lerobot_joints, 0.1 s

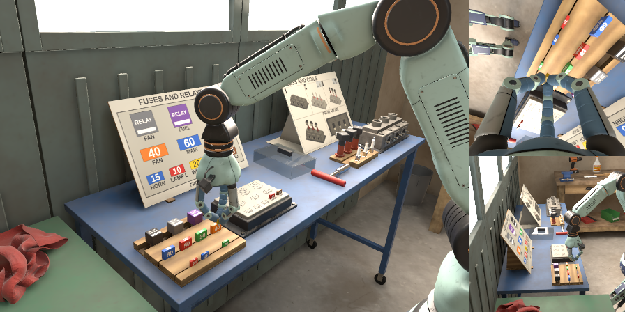R joints -9 14 100 0 58 24, 440 74 87, -6 2 -100, 96 -27 -6, 2, tips 0 -10 146, 6 5 144, -6 5 144. Torso joints 186. Base. Camera 107 652 507, 43 -82 -38, -88 -48 4
{"j1.pos": -8.7, "j2.pos": 14.2, "j3.pos": 100.1, "j4.pos": -0.3, "j5.pos": 58.2, "j6.pos": 24.3, "grip.pos": 1, "thumb_x.pos": 0.0, "thumb_y.pos": -10.5, "thumb_z.pos": 145.6, "index_x.pos": 6.2, "index_y.pos": 5.3, "index_z.pos": 143.6, "middle_x.pos": -5.6, "middle_y.pos": 5.4, "middle_z.pos": 143.6, "t1.pos": 185.8, "forward.pos": 0.0, "left.pos": 0.0, "turn_left.pos": 0.0}

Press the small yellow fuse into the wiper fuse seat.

{"j1.pos": -2.4, "j2.pos": 12.6, "j3.pos": 102.6, "j4.pos": 0.2, "j5.pos": 57.5, "j6.pos": 17.6, "grip.pos": 3, "thumb_x.pos": 0.0, "thumb_y.pos": 7.1, "thumb_z.pos": 135.3, "index_x.pos": -6.4, "index_y.pos": -8.9, "index_z.pos": 132.6, "middle_x.pos": 6.5, "middle_y.pos": -8.8, "middle_z.pos": 132.6, "t1.pos": 185.8, "forward.pos": 0.0, "left.pos": 0.0, "turn_left.pos": 0.0}
